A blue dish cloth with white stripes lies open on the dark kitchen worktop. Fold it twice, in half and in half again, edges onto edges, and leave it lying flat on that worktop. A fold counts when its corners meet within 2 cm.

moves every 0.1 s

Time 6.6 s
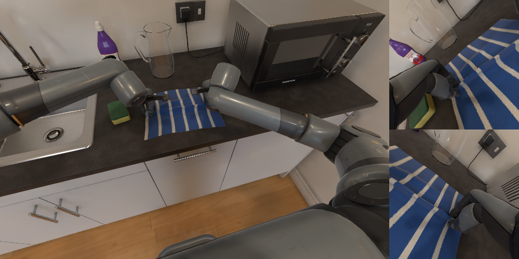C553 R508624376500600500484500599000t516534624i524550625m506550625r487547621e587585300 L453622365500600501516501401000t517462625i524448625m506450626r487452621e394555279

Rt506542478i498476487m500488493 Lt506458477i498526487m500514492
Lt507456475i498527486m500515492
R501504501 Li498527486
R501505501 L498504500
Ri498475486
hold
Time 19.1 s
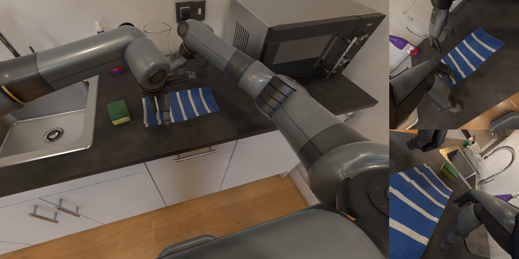C553 R472616398493598520402498478096t517487622i529606624m506607625r482607621e546568322 L473605344505597477524476406062t517492623i527414625m506414624r484414621e399546283

R498519506508501503500 L523530514508499501500
R501519501508502503500 L517526509508498501500
R501514498507502503500 L512520506507498501500
R501509498507501502500 L507513503507499501500
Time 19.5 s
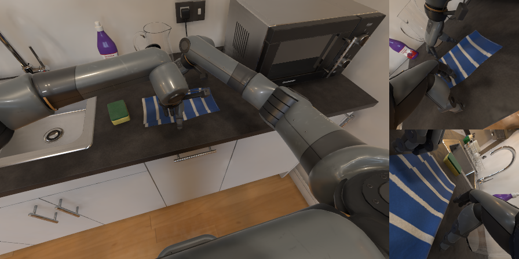C553 R472623399490594531402496480096t517487622i529606624m506607625r482607621e549574320 L480615348503599487527487404062t517492623i527414625m506414624r484414621e407550287

R500506498506501502500 L503508501507499502500
R500502499504501502500
R500500500
R500500500 L500500499
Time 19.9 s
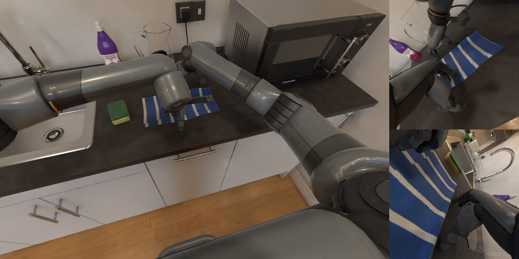C553 R472624399488593536402495480096t517487622i529606624m506607625r482607621e553577318 L481616348502600492527492404062t517492623i527414625m506414624r484414621e408550288

hold
hold
L500500500
L500504500
L501511499
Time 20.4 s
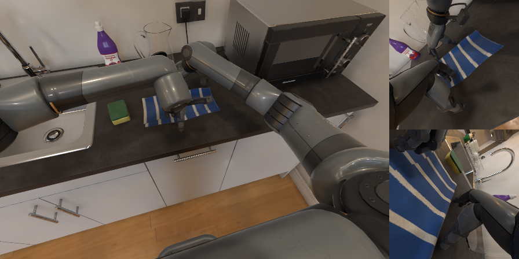C553 R472624399488593536402495480096t517487622i529606624m506607625r482607621e553577318 L481617348502600492527492404062t517492623i527414625m506414624r484414621e408551288

L501515499
L500513500
L499510500
L500507499
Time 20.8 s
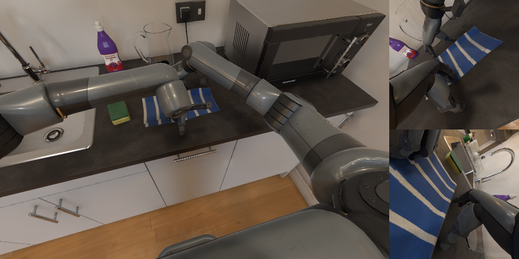C553 R472624399488593536402495480096t517487622i529606624m506607625r482607621e553577318 L481622349502600493527493404061t517492623i527415624m506414624r484414621e409553288

hold
L500504499m500500501
L499503500
L499502500
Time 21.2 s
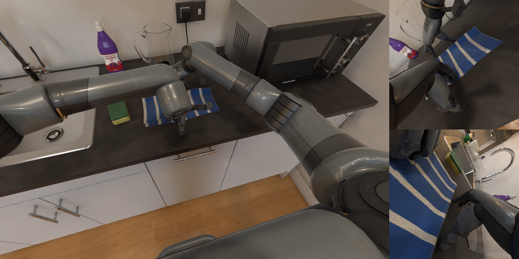C553 R472624399488593536402495480096t517487622i529606624m506607625r482607621e553577318 L481622349502600493527493404061t517492623i527415625m506414624r484414621e408553288

hold
hold
R501500496 L500502499
R502500492e511500499 L500501499
R503500492
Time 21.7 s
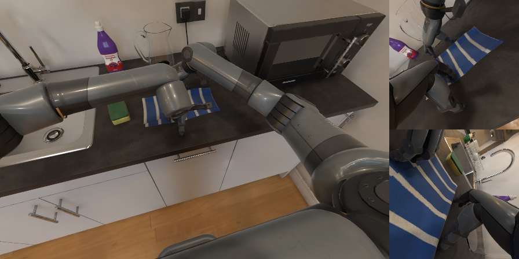C553 R472624397488593536402495480096t517487622i529606624m506607625r482607621e556578318 L481622348502600493527493404062t517492623i527414625m506414624r484414621e409553288

R502500493
R502500494 Lm500500501
R501500495
R501500496
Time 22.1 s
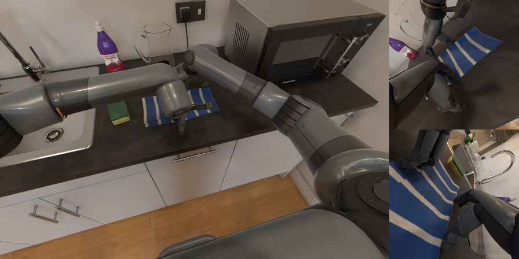C553 R473624394488593536402495480096t517487622i529606624m506607625r482607621e559578317 L481622348502600493527493404062t517492623i527414625m506414625r484414621e408553288

R501500496
hold
hold
L499501500
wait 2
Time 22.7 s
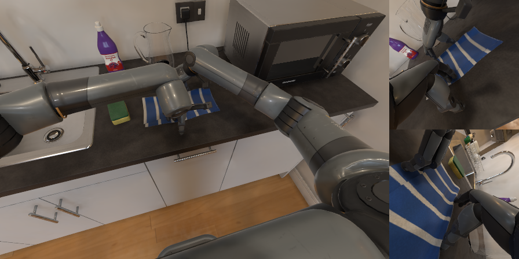C553 R473624393488593536402495480096t517487622i529606624m506607625r482607621e560579317 L481622348502600493527493404062t517492623i527414625m506414625r484414621e408553288

R501500497 Lm500499500
R501499494
R502499494
R501499495 Lm500499500
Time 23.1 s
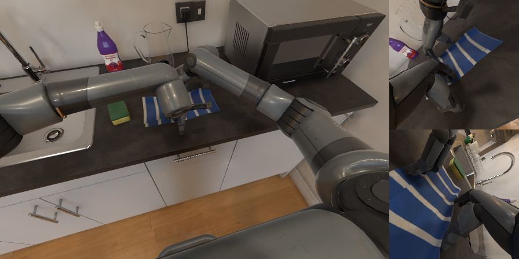C553 R474623391488592536402495480096t517487622i529606624m506607625r482607621e562579316 L481622348502600493527493404062t517492623i527414625m506414625r484414621e408553288

R501500497
hold
L500501500m500499500
hold
R500500500500500499500t500506502i500498501m500498500r500497500 L500500500
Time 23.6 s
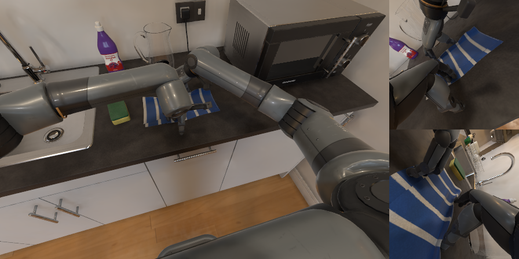C553 R474623391488593536402495480096t517487622i529606624m506607625r482607621e563580316 L481622348502600493527492404062t517492623i527414625m506414624r484414621e408553288

R499496501497499498500t500512502i499492501m500492500r501491500 L499494499
R499491503495499498500t500514502i499489501m500488500r501488500 L498486499499500499500
R499486503494498498500i499488500m500488500r501489500 L496477498498500499500
R498482502494498498500t500506500i499489500m500488500r501488500 L492470495m500501500
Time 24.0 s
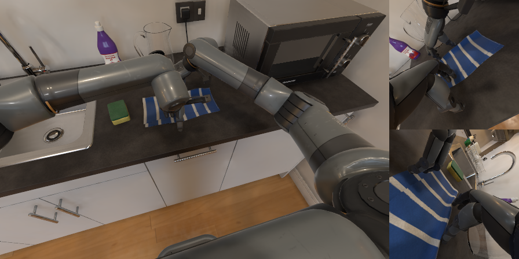C553 R474619391490595529402497478075t517501624i528592625m506593625r483594621e559576318 L480615347503600491527490404062t517492623i527414625m506413625r484414621e407550287

R500476500494499498500i500495500m500495500r500495500 L486464490498500500500
R502473496494499498500t500489498i500496500m500495500r500495500 L479462486498500500500
R505477489494499498500t500498500i500494500m500496500r501493500 L473463483498500499500
R508486481495498497500t501520501i499484499m500491499r500497500 L470467480
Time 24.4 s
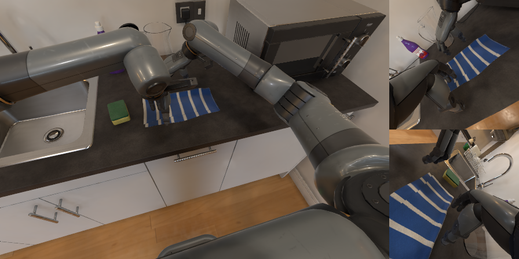C553 R476609388493598520403498477070t517499625i527584625m506586625r484585621e558571320 L470599341504599489527488405062t517492623i527414625m506414625r484414621e397542281

R509495477494498497500t500503499i500499500m500499500 L468469479498500500500
R510502476494499498500t500502498i500505500 L467472478497500500500
R508509480494499498500t500493499i500505500m500501500 L469477480
R506513485494498497500t501513500i499492499m500495499 L472482482498500499500
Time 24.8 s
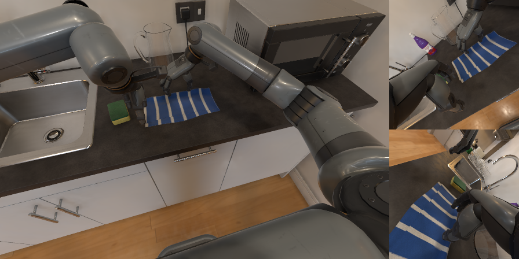C553 R479611379496599511403499475062t517505624i527583625m506585624r484586621e564573319 L456587332504599486527486405062t517492623i527414625m506414625r484414621e385536269

R503514492494498498500t500502499i500502500m500501500 L477486486498500499500
R501513497494499498500 L481490489497500500500
R500509500494499497500 L489494493
R500504501494499498500 L495497497498500500500
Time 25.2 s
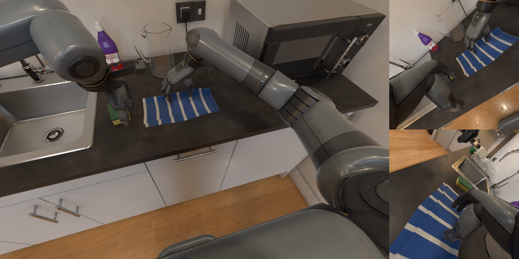C553 R480616377500600502404501473062t517507623i527586625m506586625r484586621e561573319 L449583327505599483527483405062t517492623i527414625m506414625r484414621e380534261

R500501500496499499500
L499499500
R500500500
hold
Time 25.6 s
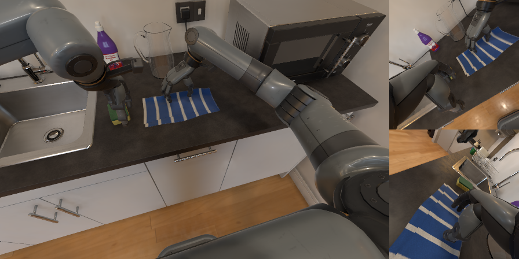C553 R480616377501600500404501472062t517507623i527586625m506586625r484586621e559573319 L449583327505598483527482405062t517492623i527414625m506414625r484414621e379533261

R500501500
R500510500
R500519500
R500520499
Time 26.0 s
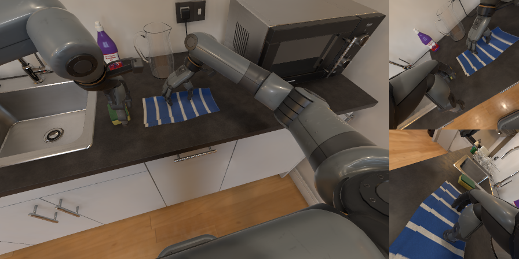C553 R480620377501600500404501472062t517507623i527586625m506586625r484586621e559574319 L449583327505598483527482405062t517492623i527414625m506414625r484414621e379533261

R500517499
R500512500
R500508500
R501507500
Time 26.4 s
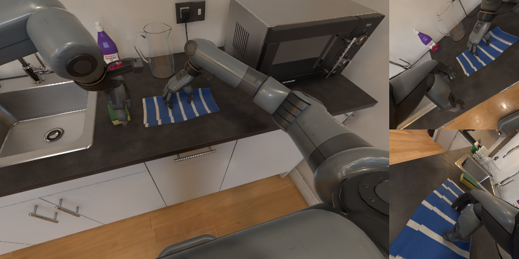C553 R480625377500600500404500472062t517507623i527586625m506586624r484586621e558576319 L449583327505598483527482405062t517492623i527414625m506414625r484414621e379534261

R501506500t500501501
R501505500
hold
Rt500501500
Rm500501501
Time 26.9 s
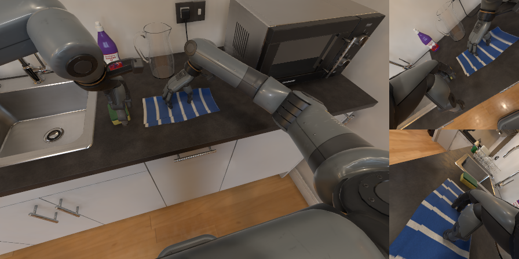C553 R480625377500600501404500472062t517507624i527586625m506586624r484586621e558576319 L449583327505598483527482405062t517492623i527414625m506414625r484414621e379534261

Rt500501500
hold
Rt500503500i500497500m500498500r500497500
R501505500t500505500i500495500m500495500r500495500
hold
R501504500i500495500m500495500r500495500
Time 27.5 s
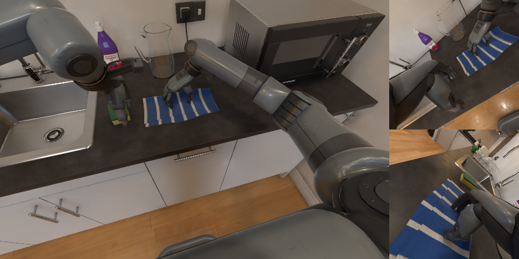C553 R480625377500600500404500472057t516509624i527583625m506582624r484582621e558576319 L449583327505598483527482405062t517492623i527414625m506414625r484414621e379533261

Rt500505500i500495500m500495500r500495500
Ri500495500m500495500r500495500
Rt500505500i500495500m500495500r500495500
Rt501505500i500495500m500495500r500495500
